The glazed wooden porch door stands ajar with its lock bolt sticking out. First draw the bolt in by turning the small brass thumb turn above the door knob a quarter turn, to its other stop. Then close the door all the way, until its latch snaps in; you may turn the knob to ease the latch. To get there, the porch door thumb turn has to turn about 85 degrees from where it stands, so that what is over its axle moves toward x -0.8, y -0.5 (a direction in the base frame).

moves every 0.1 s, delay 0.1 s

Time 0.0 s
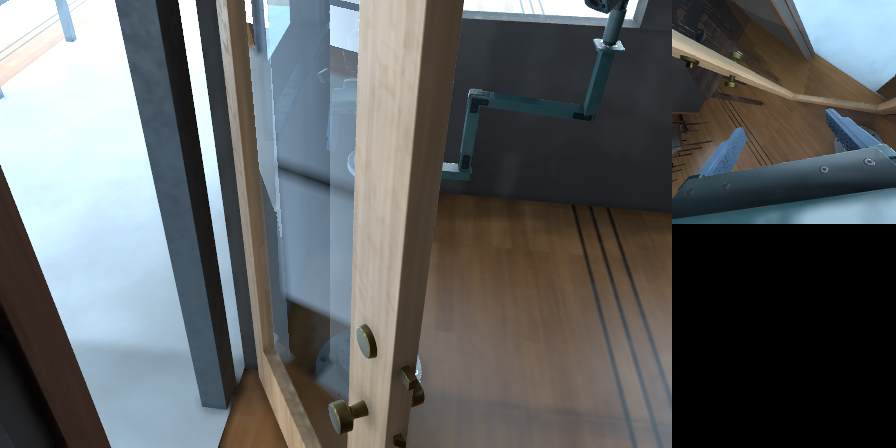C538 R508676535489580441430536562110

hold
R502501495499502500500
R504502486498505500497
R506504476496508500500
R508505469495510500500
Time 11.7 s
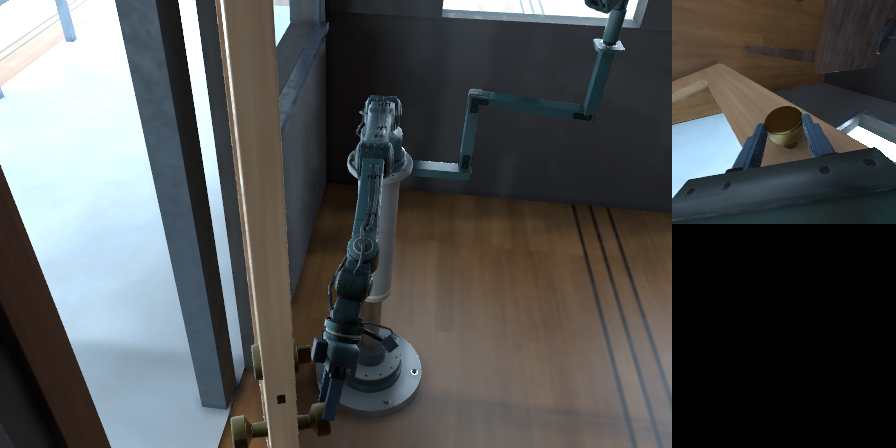C538 R492733408478577440514442420049

R444509491487508499500
R445509493488508499500
R447510495488507499500
R451510497488506499500
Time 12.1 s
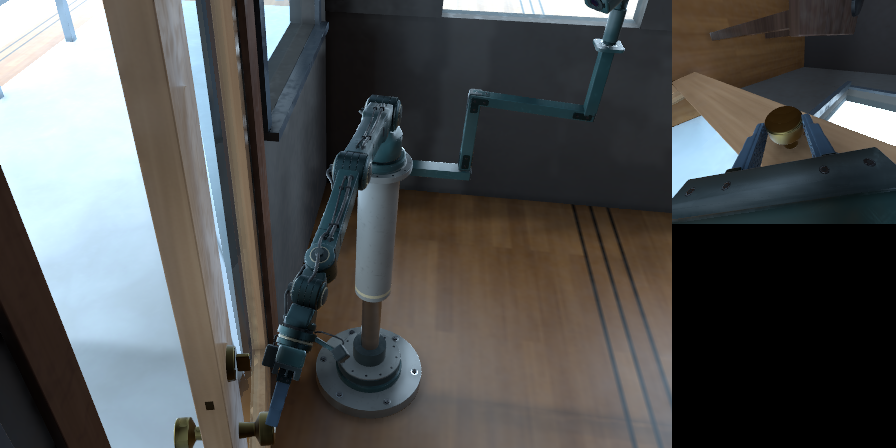C538 R469733404472565429504427432049

R456510498488506499500
R462510499488506500500
R466510500488505500500
R472510501488504500500
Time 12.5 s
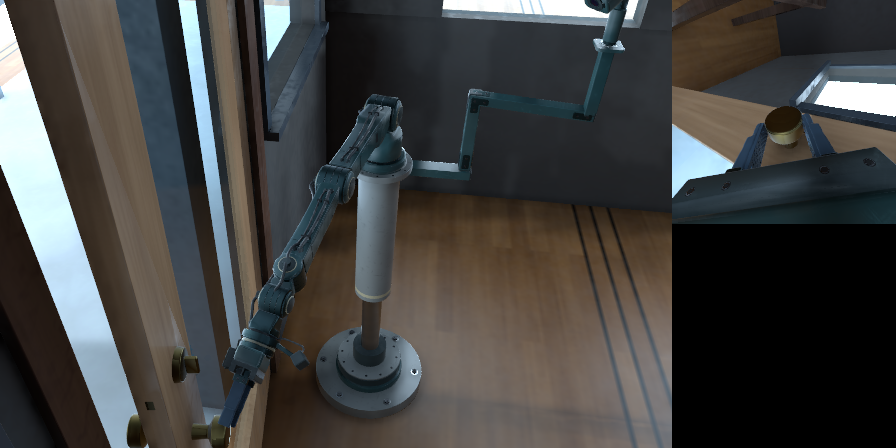C538 R450733403465550421499415447049

R476510502488503500500
R482510503488502500500
R485510503488502499500
R489510502488502499490
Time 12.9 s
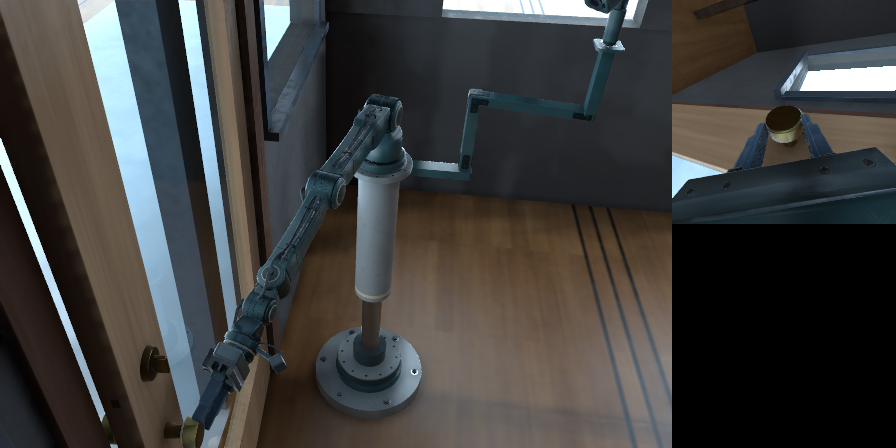C538 R440733404460532414499406465046

R492510502490501499490
R493510502491501499490
R493510501493501499490
R496510500496500499490
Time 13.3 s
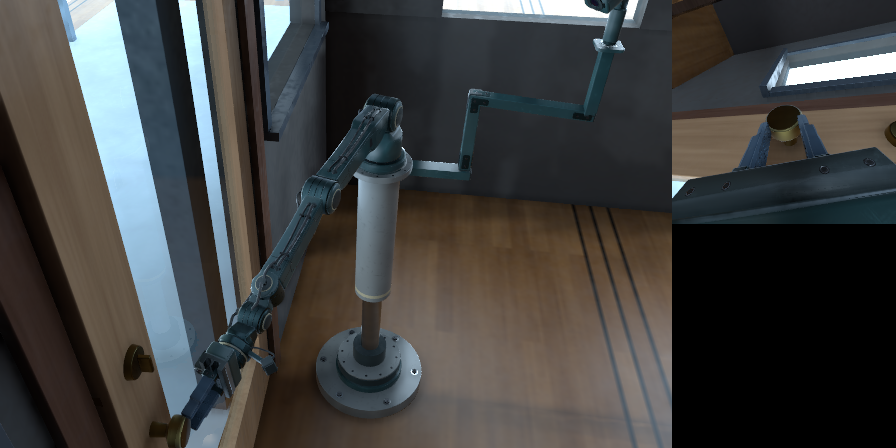C538 R435734406458517411499402482036

R497510499498500499490
R497509499500500499490
R500501499500500500490
hold
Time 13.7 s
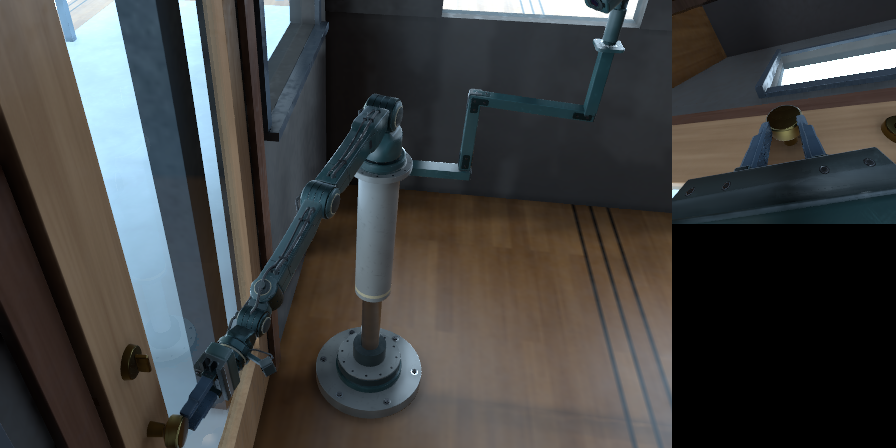C538 R435734406458513410499401486036

R499501498501500500490
R499501498501500499490
R499501498501500499490
R499501498501500500490
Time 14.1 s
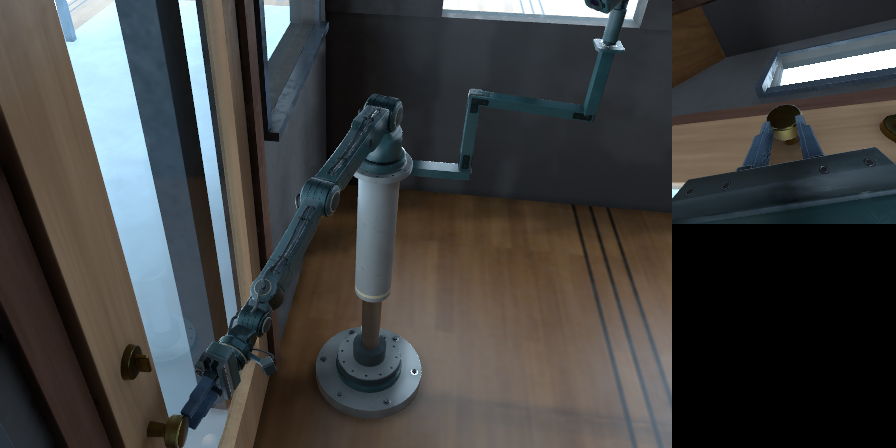C538 R435734406458513410499401486032

hold
R500501499
R500501499501500499490
R500501500500500499490
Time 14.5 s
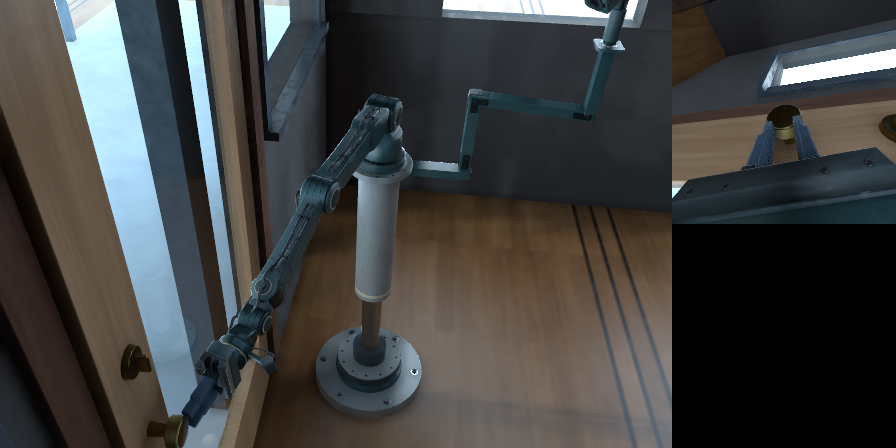C538 R435734407458513410499401486024

R500501499500500500478
R499501498
R500500499500500500500
hold
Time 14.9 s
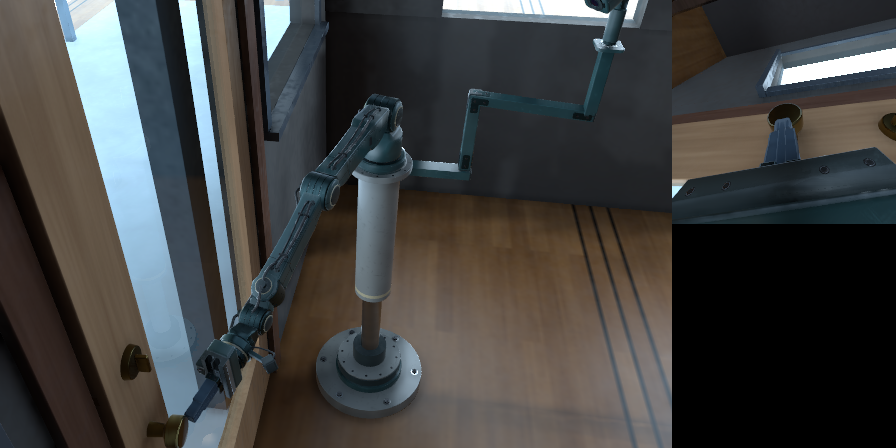C538 R435734407458513410499401486000

hold
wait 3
R498502499
R497502499
R495502498
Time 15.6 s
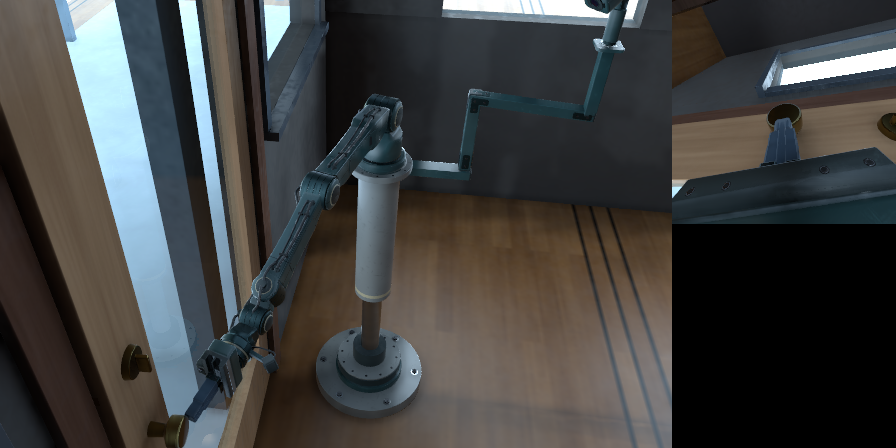C538 R436734407458512410499401487000

R493502498
R491503498
R490503498501502500500
hold
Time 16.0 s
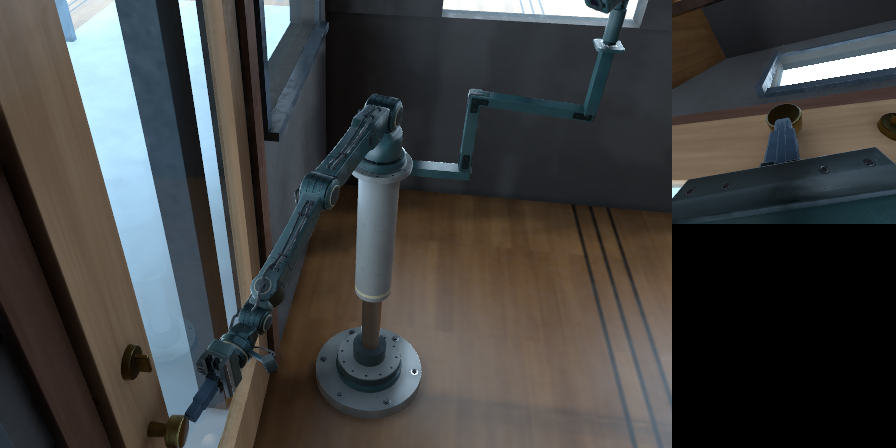C538 R436734407459512410499401487000

hold
R491506498
R492509499501501499500
R494513499
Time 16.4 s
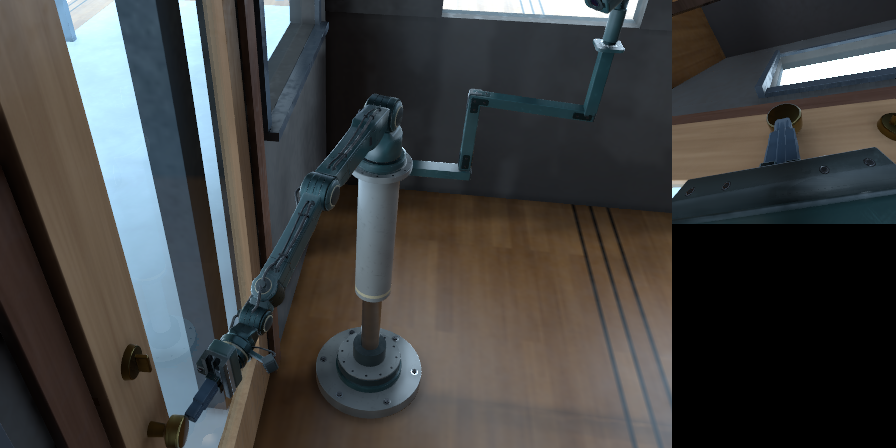C538 R436734407458512410499401487000

R496516500502501499500
R499517500503500499500
R500516500
R500514500
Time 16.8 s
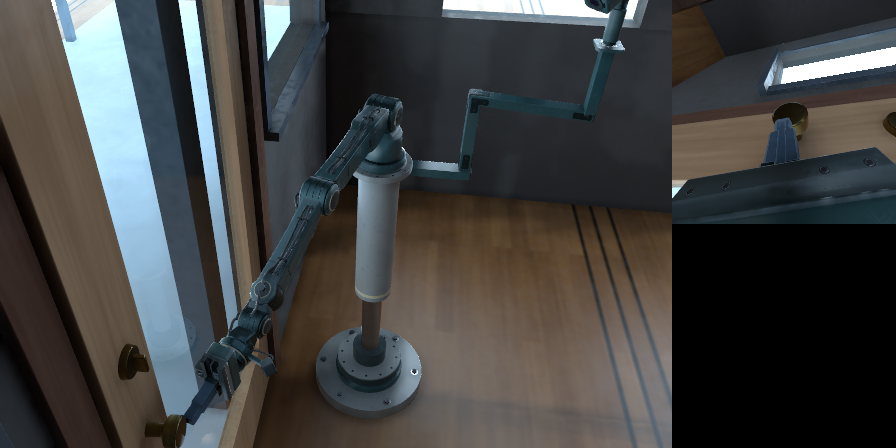C538 R435736407458512410499401487000

hold
hold
hold
hold
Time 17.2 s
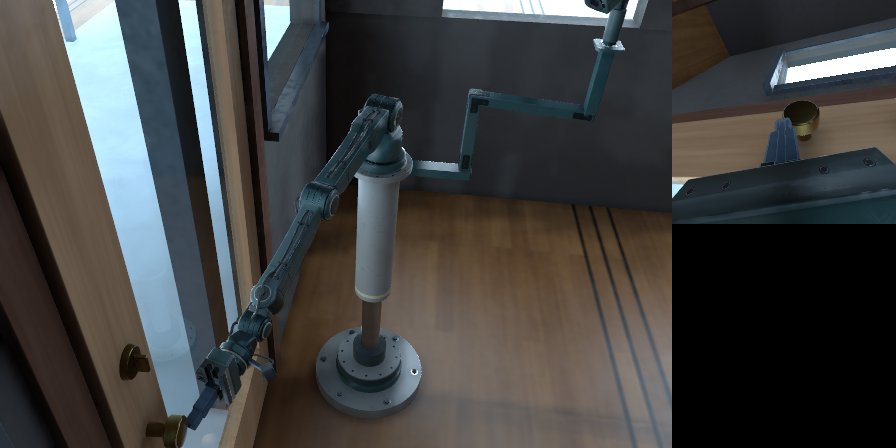C538 R435740407458514410498401485000

hold
hold
R499500501
R502498505502500503500
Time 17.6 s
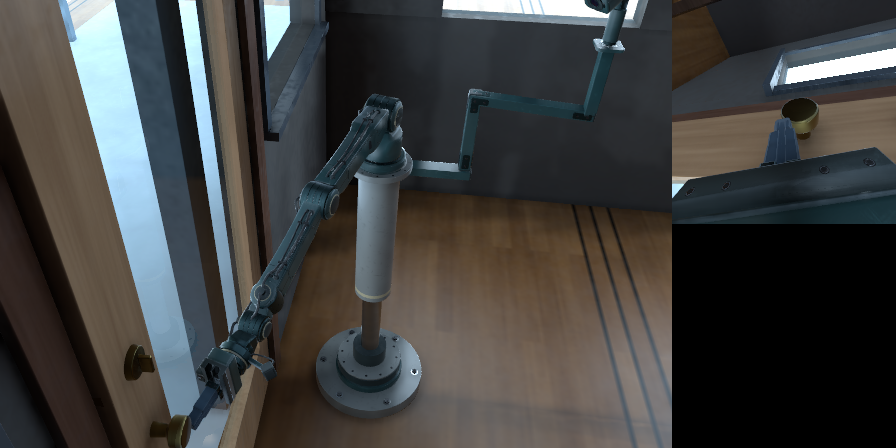C538 R435740407458514410498401485000

R506495508505499509510
R508492509510497520500
R507490507516495531523
R505489504520494538500
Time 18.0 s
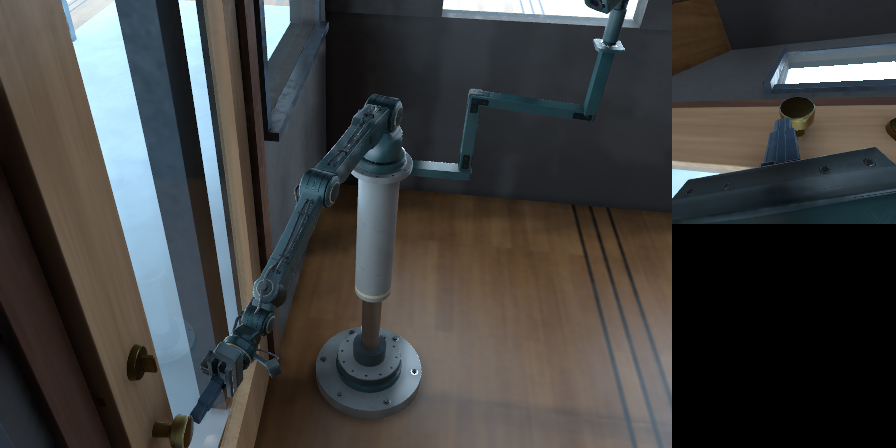C538 R437738410458515411514404478006

R504489502522493543511
R503489501522493544500
R502489499522493543500
R500489497522493543500
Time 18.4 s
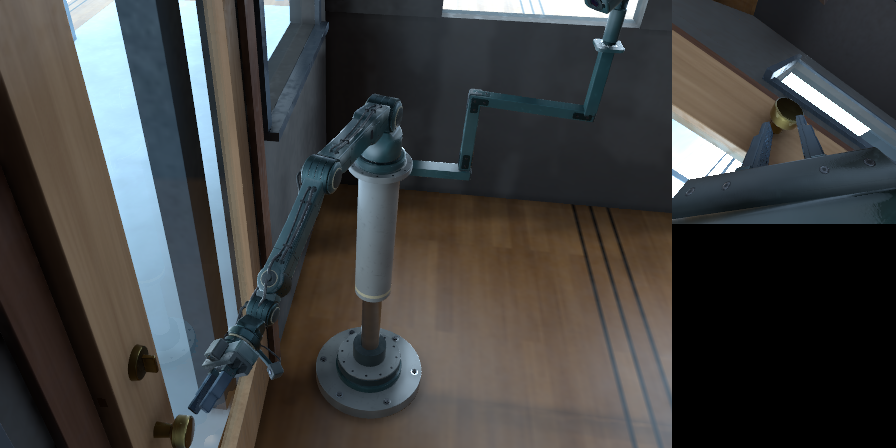C538 R439733412457516411566439456034

R498490495522493543500
R497490493519493539500
R496492491516494532503
R495495490511497521500
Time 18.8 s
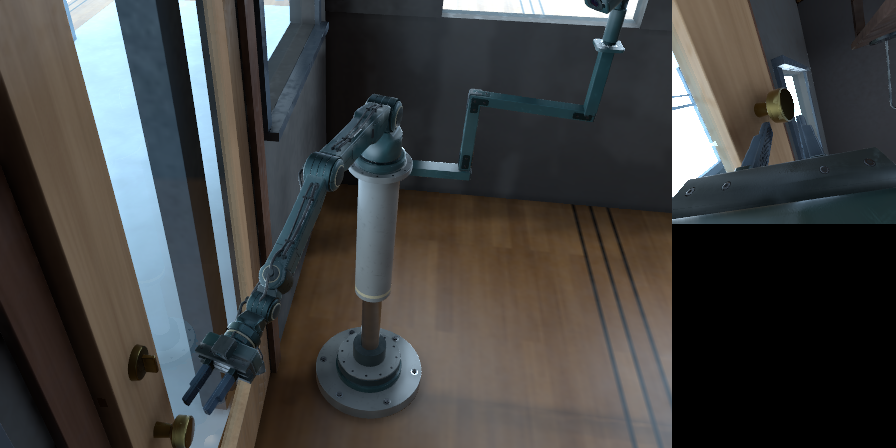C538 R438729409455517412589503455034

R495498490505499510500
R497500494
R498500498500500501500
hold
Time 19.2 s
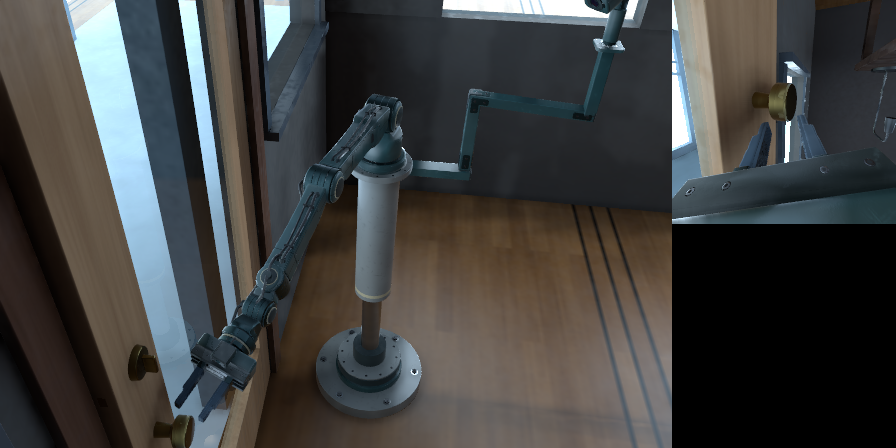C538 R436728406455517412588525459037

hold
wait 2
R497500501
R494500501
R493500501
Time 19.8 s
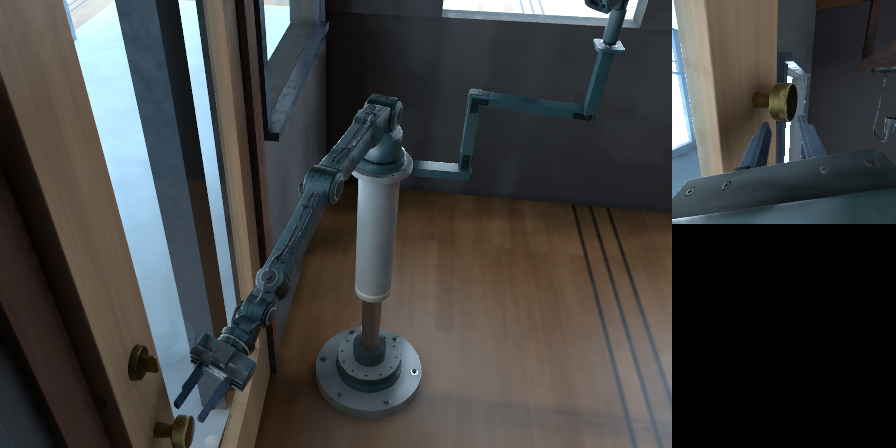C538 R435727406455517412588525459037

R494500500
R494500500
R494501501
R493502503
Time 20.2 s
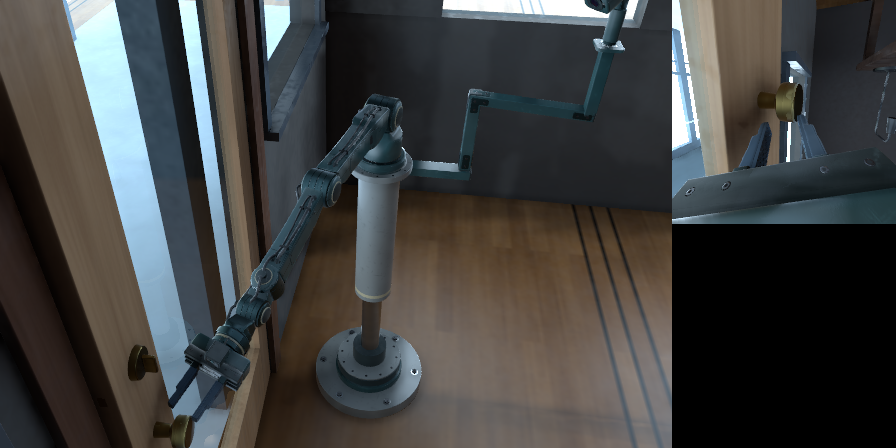C538 R433727406455517412588525460038

R492503504501501500500
R490506505501502500497
R489509507
R487512509502503500500
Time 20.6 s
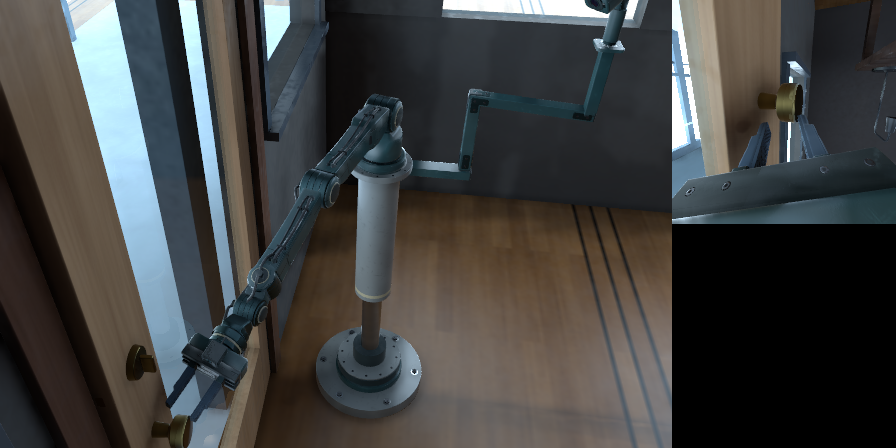C538 R433728406457517411589524461039

R486514510503503500496
R484515511
R483515511
hold
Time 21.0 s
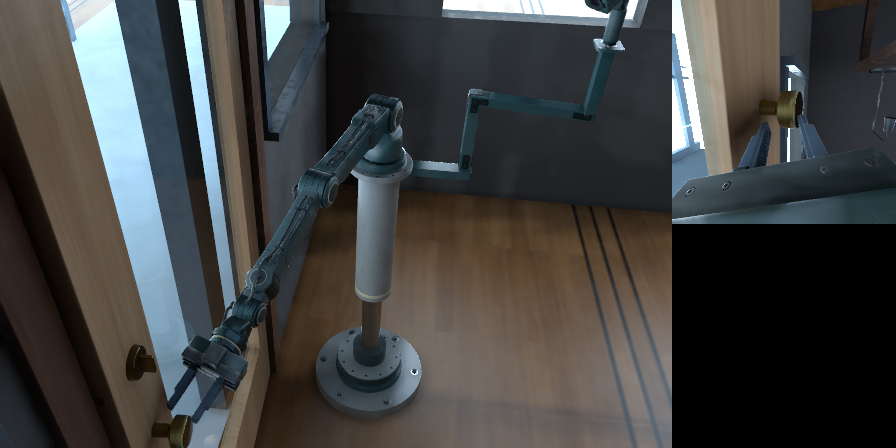C538 R433731407457517411589523462038

hold
R483508508503506502500
hold
R483507508503505502506
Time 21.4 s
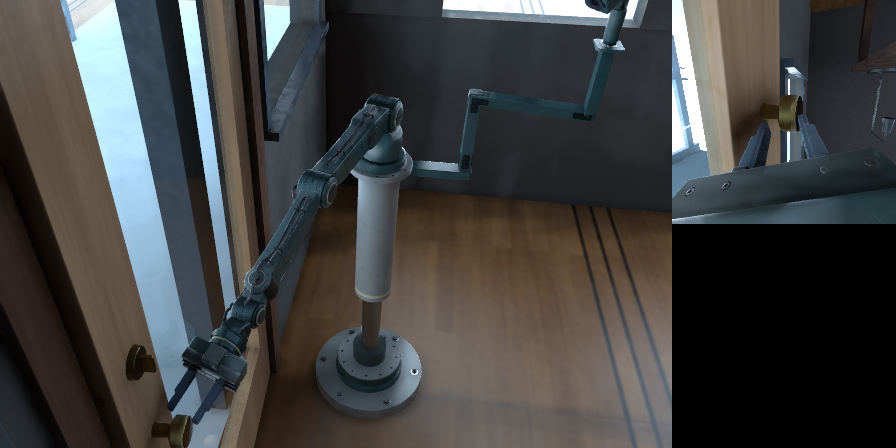C538 R433732407458518411590522462040

hold
hold
R485507507501506502500
R486507507501506503500
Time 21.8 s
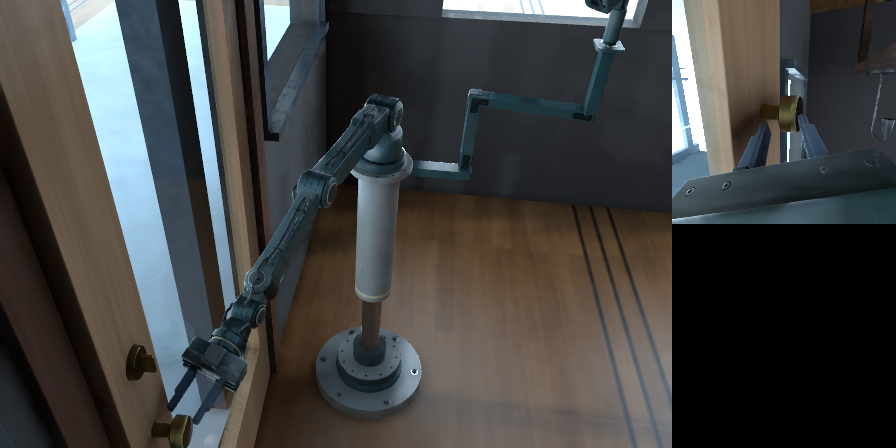C538 R433732407458518411590523462040

R485508506
R484509506
R483509506
R483509506
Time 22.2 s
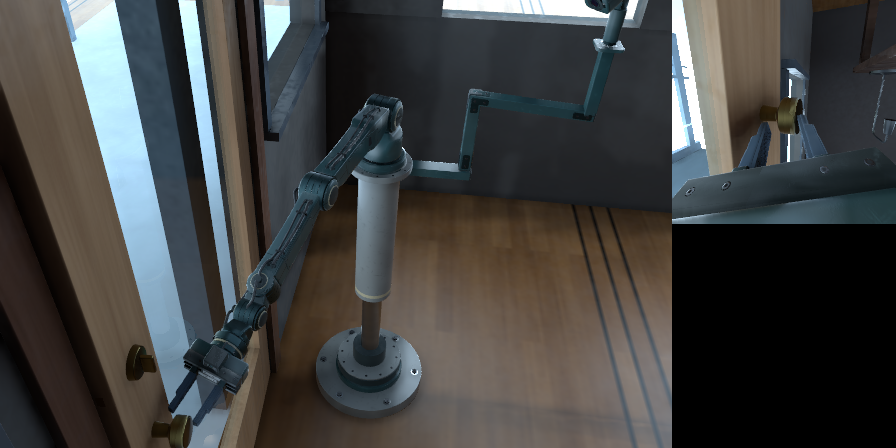C538 R433733407457517411589523461039

hold
hold
hold
R494505504502501501510
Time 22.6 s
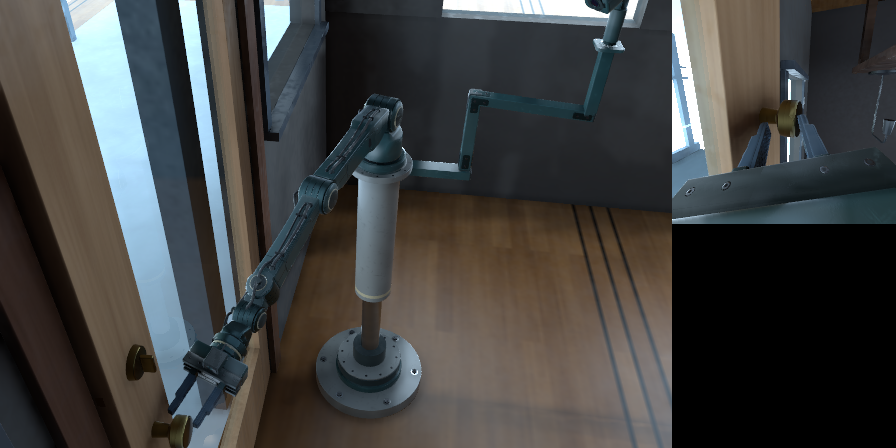C538 R433734407458517411589523462039

R503504501501497499503
R504497498499497497500
R504488494497500495500
R503486493496501495500
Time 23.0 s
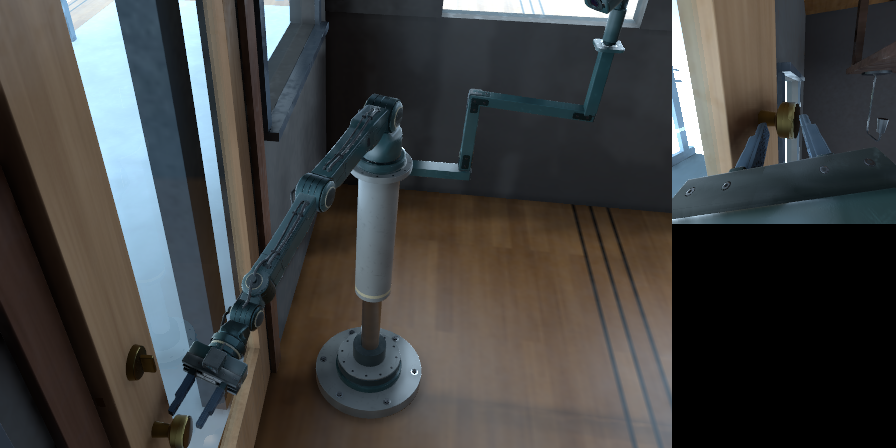C538 R434733406462517409592519465049

R502491495497501496500
R500496497
hold
R500500500
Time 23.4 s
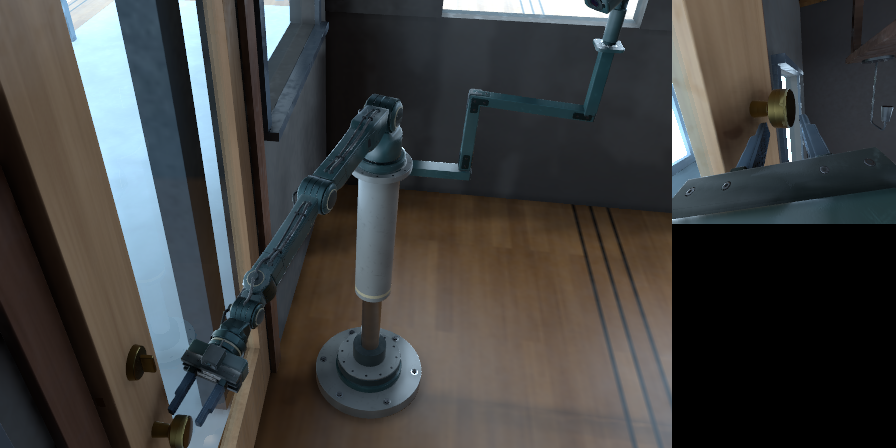C538 R434729404462516409592514464042

R500499501500500500471
R500499500
hold
hold
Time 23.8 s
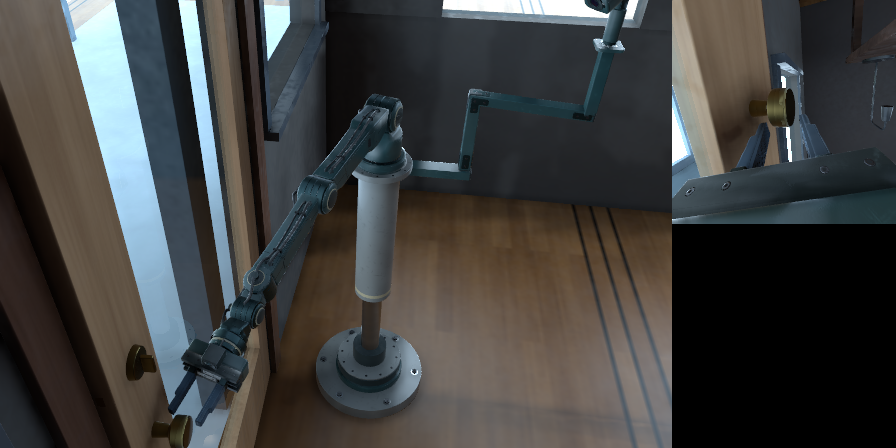C538 R434729405461516409592514463030

hold
hold
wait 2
R505503498499500498500
R507506497499500496500
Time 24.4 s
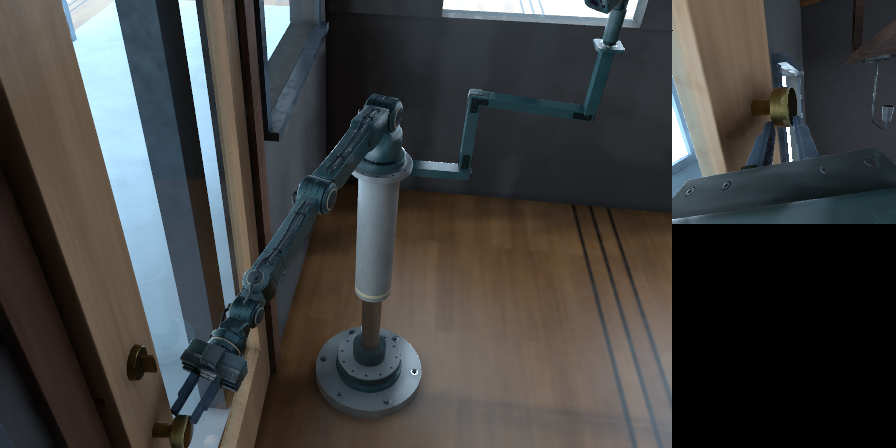C538 R434729405461516409592514463026

R508510497499500493500
R508515498498500490500
R508520499498500487500
R508524499499500486500
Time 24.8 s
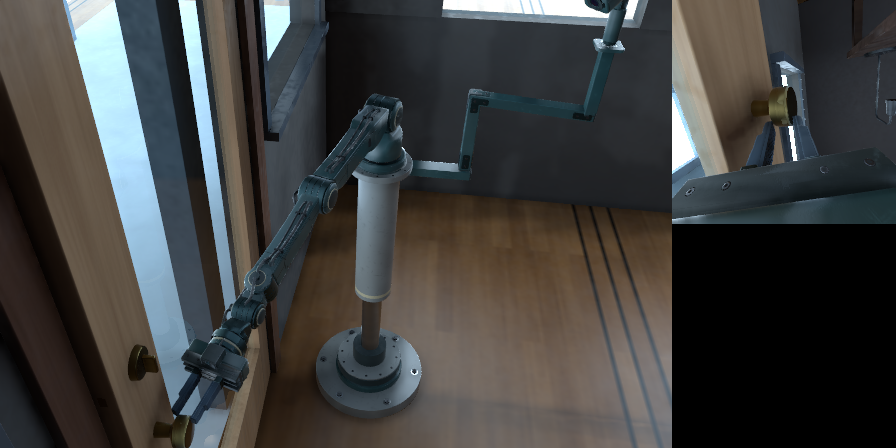C538 R434729405460514409592505461026

R508527500500500485500
R507530500500500485500
hold
R508529499505499492500
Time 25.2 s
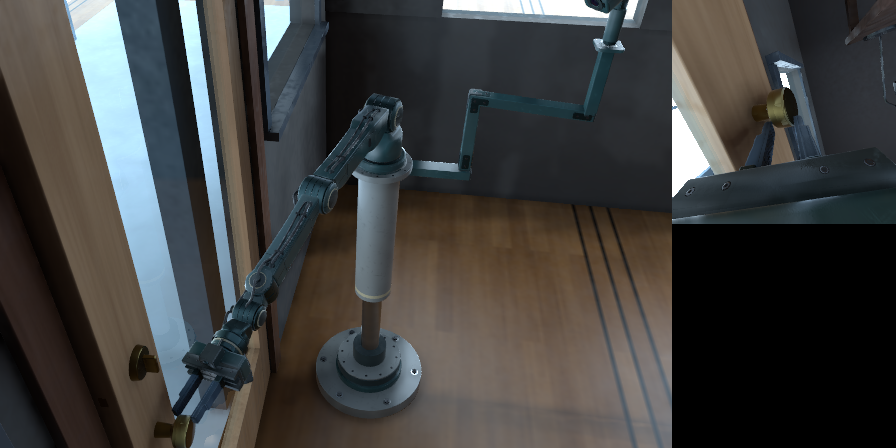C538 R434730405461513409591491459028

hold
hold
R509528499508498499504
R509528498509497503500
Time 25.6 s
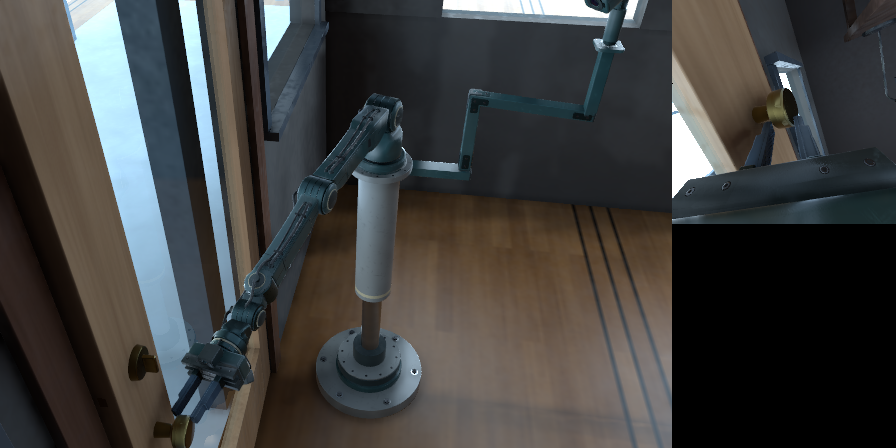C538 R434730405461513409591489459029

R508526498510497505500
R500500499501500500500
hold
hold
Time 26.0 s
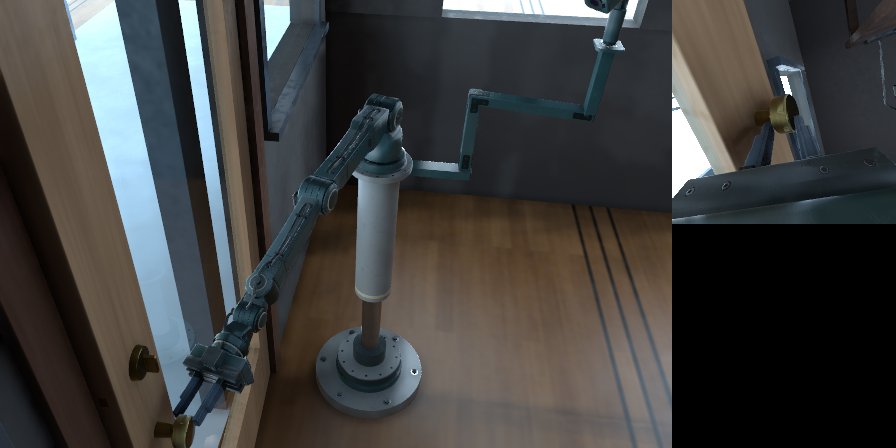C538 R435731406461514409591495460028

hold
hold
R501500499499500499490
R504500499
R511500499499498499500
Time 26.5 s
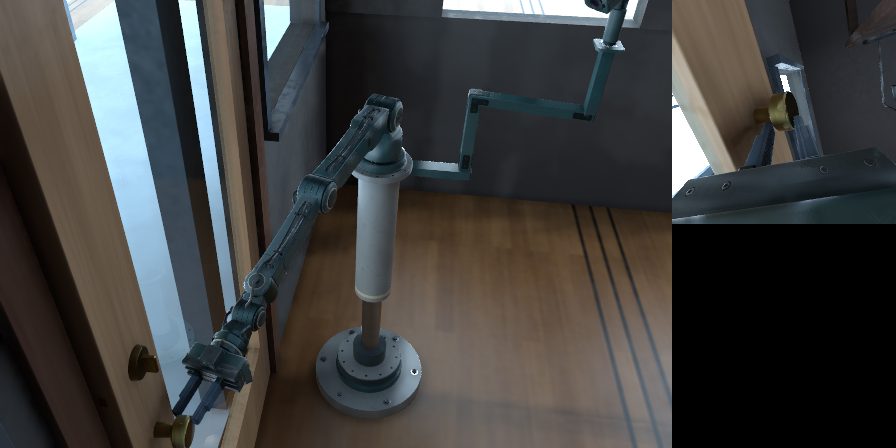C538 R434731406461514409591495460028

R519499498499497499500
R532499498499494498500
R544499497499493498500
R555499498500491498500
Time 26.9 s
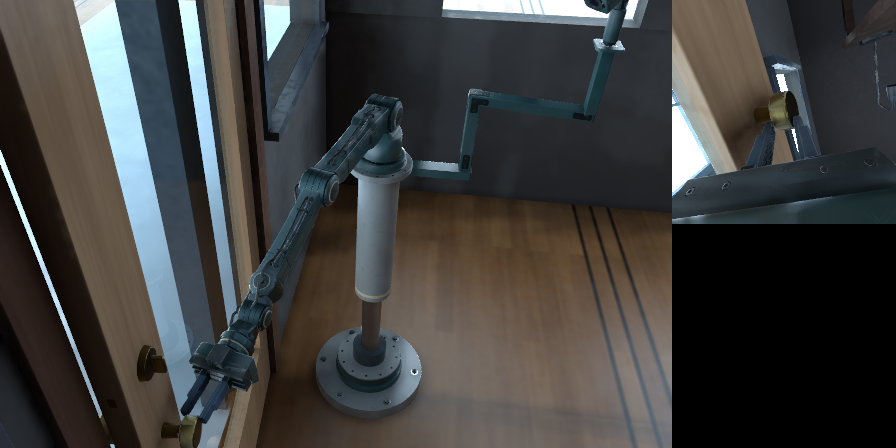C538 R439731406462513409592495461027

R562499498500490498490
R564499500499489498500
R563499501499490498500
R561499503499490498500
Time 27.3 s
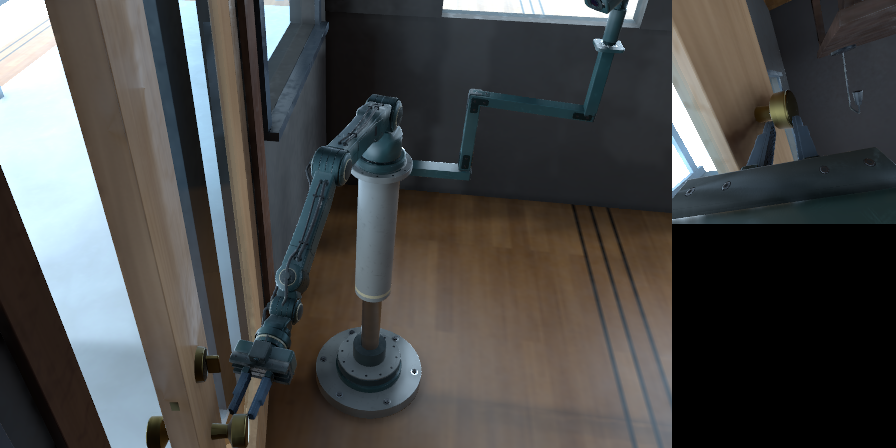C538 R462731407473514405596495472025

R559499504499491499500
R559499506499491499500
R558499507499491499490
R553499507499491499500
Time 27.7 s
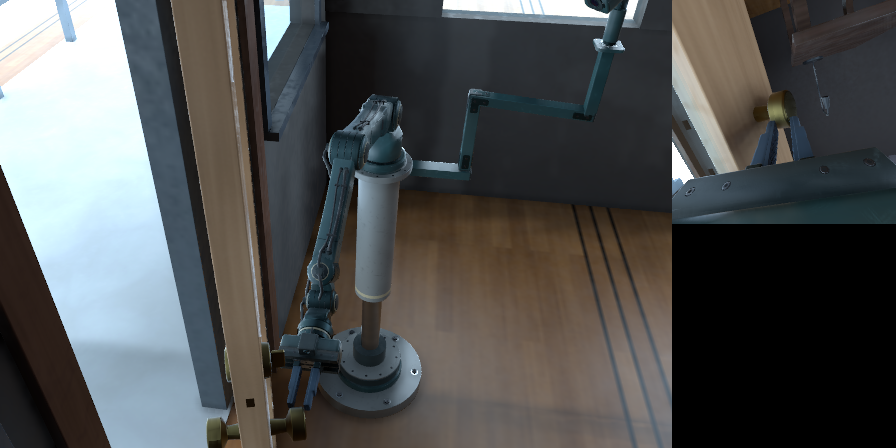C538 R486731411484514402598495483017

R536499503500493499500
hold
R493500497500501500500
R487500496499503501500
